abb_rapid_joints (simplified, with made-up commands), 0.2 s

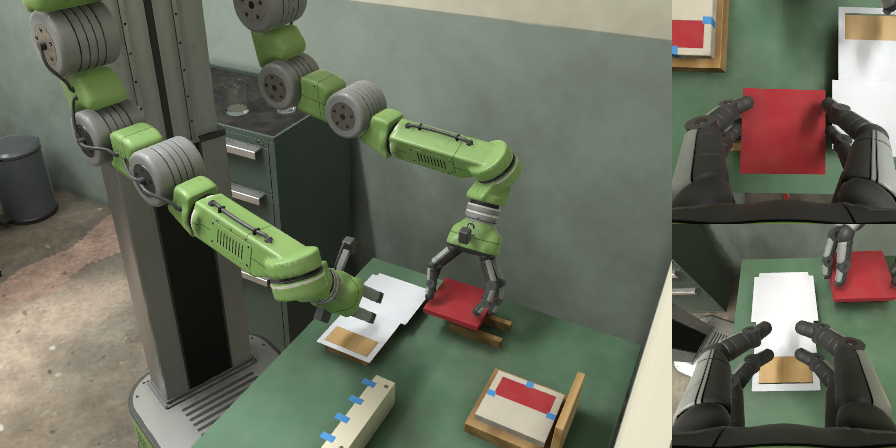R joints -9 17 54 14 82 -115 26, 536 51 896, -24 66 -71, 94 35 0, 25, tips 18 -21 147, 18 21 146, -18 21 146, -18 -21 146. L joints 16 14 55 20 63 -105 37, 624 219 871, 18 -47 -87, -94 -35 0, 76, tips 18 49 148, 18 -42 148, -18 -59 146, -18 59 146. Torso joints 734. Base. Camera 1236 -529 1633, -67 51 -53, 62 79 -2
T_ROB_R: MoveAbsJ [-9.1,16.9,54.1,14.0,82.3,-115.4,26.5], v10, fine, tool0;
T_ROB_R: g_MoveTo 25.5;
T_ROB_R: Set_thumb [18.4,-20.8,146.8];
T_ROB_R: Set_index [18.4,20.6,146.3];
T_ROB_R: Set_middle [-18.4,20.6,146.3];
T_ROB_R: Set_ring [-18.4,-20.7,146.3];
T_ROB_L: MoveAbsJ [15.5,13.9,55.4,19.8,62.8,-104.6,36.5], v10, fine, tool0;
T_ROB_L: g_MoveTo 75.6;
T_ROB_L: Set_thumb [18.4,49.4,147.5];
T_ROB_L: Set_index [18.4,-42.2,147.9];
T_ROB_L: Set_middle [-18.4,-59.3,146.3];
T_ROB_L: Set_ring [-18.4,59.2,146.3];
Set_torso [734.5];
Set_base [0.0,0.0,0.0];

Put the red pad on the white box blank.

T_ROB_R: MoveAbsJ [-9.1,17.0,53.6,14.1,82.1,-115.1,26.1], v10, fine, tool0;
T_ROB_R: g_MoveTo 26.2;
T_ROB_R: Set_thumb [18.4,-21.1,146.9];
T_ROB_R: Set_index [18.4,21.2,146.4];
T_ROB_R: Set_middle [-18.4,21.2,146.4];
T_ROB_R: Set_ring [-18.4,-21.3,146.4];
T_ROB_L: MoveAbsJ [14.4,0.0,65.8,26.4,64.5,-108.0,40.8], v300, fine, tool0;
T_ROB_L: g_MoveTo 96.1;
T_ROB_L: Set_thumb [18.4,56.4,146.7];
T_ROB_L: Set_index [18.4,-55.8,146.4];
T_ROB_L: Set_middle [-18.4,-55.8,146.7];
T_ROB_L: Set_ring [-18.4,55.8,146.7];
Set_torso [736.7];
